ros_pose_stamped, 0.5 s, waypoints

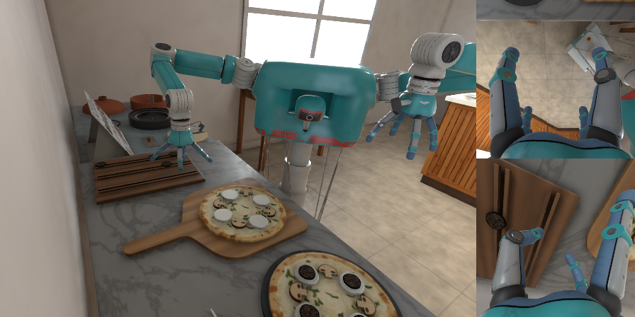R 394 -395 944, 0 0 -100, 95 31 0, 50, tips 0 -32 124, 96 0 109, 0 31 123, -96 0 108. L 435 216 1137, 0 0 -100, 0 -100 0, 126, tips 0 73 123, 73 0 123, 0 -73 123, -73 0 123. Base. Camera 1115 -53 1375, -87 -18 -46, -23 97 6
right_pose: {position: {x: 0.3936, y: -0.3951, z: 0.9445}, orientation: {x: 0.586, y: 0.811, z: 0.001, w: 0.002}}
right_gripper: {position: 0.0497}
right_thumb: {thumb_x: 0.0000, thumb_y: -0.0319, thumb_z: 0.1237}
right_index: {index_x: 0.0956, index_y: 0.0000, index_z: 0.1092}
right_middle: {middle_x: 0.0000, middle_y: 0.0312, middle_z: 0.1233}
right_ring: {ring_x: -0.0962, ring_y: 0.0000, ring_z: 0.1084}
left_pose: {position: {x: 0.4351, y: 0.2163, z: 1.1373}, orientation: {x: 1.000, y: 0.000, z: -0.001, w: 0.000}}
left_gripper: {position: 0.1261}
left_thumb: {thumb_x: 0.0000, thumb_y: 0.0727, thumb_z: 0.1231}
left_index: {index_x: 0.0728, index_y: 0.0000, index_z: 0.1231}
left_middle: {middle_x: 0.0000, middle_y: -0.0728, middle_z: 0.1231}
left_ring: {ring_x: -0.0728, ring_y: 0.0000, ring_z: 0.1231}
base: {forward: 0.0000, left: 0.0000, turn_left: 0.000}

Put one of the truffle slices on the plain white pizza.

right_pose: {position: {x: 0.3231, y: -0.4976, z: 0.9444}, orientation: {x: 0.526, y: 0.850, z: 0.000, w: 0.002}}
right_thumb: {thumb_x: 0.0000, thumb_y: -0.0319, thumb_z: 0.1236}
right_index: {index_x: 0.0969, index_y: 0.0000, index_z: 0.1084}
right_middle: {middle_x: 0.0000, middle_y: 0.0313, middle_z: 0.1232}
right_ring: {ring_x: -0.0962, ring_y: 0.0000, ring_z: 0.1083}
left_pose: {position: {x: 0.4349, y: 0.2164, z: 1.1374}, orientation: {x: 1.000, y: 0.000, z: 0.000, w: 0.000}}
base: {forward: 0.0003, left: 0.0000, turn_left: 0.000}
